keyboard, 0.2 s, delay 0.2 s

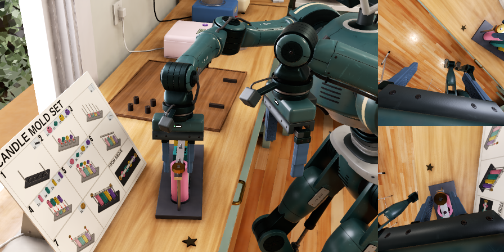R -23 645 898, -1 98 -17, -100 0 5, 41. L 175 502 747, 0 100 0, -25 0 97, 110. Base. Camera 786, 0 51 86, 100 0 0

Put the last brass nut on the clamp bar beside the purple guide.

R> r29 w11
